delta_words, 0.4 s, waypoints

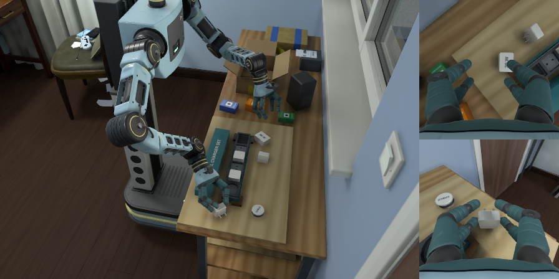R 31 976 696, 44 48 -76, -87 1 -50, 22, tips 19 -22 130, 19 17 129, -19 28 131, -19 -28 131. L 251 915 1124, 29 88 -37, -78 0 -62, 58, tips 19 37 131, 19 -37 131, -19 -37 131, -19 37 131. Base. Camera 1045, 0 69 72, 100 0 0

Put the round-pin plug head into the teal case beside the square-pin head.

R left 1 up 81 open 13t500495501i500509503m500497500r500503500 L away 1 close 1t500500499i500500500m500500500r500500500 B500500500
